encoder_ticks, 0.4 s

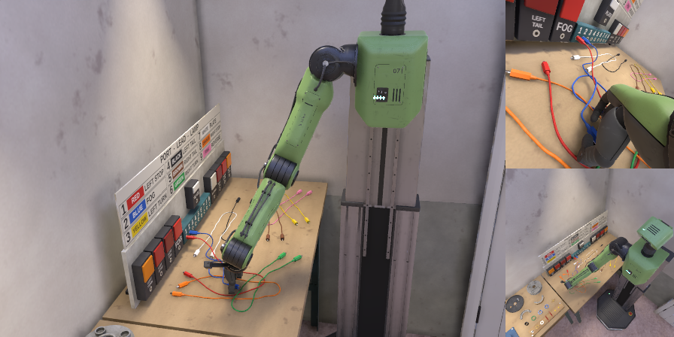R joints 12 21 50 -96 151, 299 -429 0, -1 -7 -100, -94 -33 3, 14, tips 18 26 106, 17 66 107, 7 44 67, -10 41 59. Torso joints 918. Base. Camera 1391 -20 877, -89 -26 -39, -26 96 -4
2181,2290,2615,953,3765,14,18,26,106,17,66,107,7,44,67,-10,41,59,918,0,0,2048

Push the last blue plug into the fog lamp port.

2112,2294,2795,847,3773,13,17,27,106,17,67,107,7,43,74,-10,41,66,919,0,0,2048
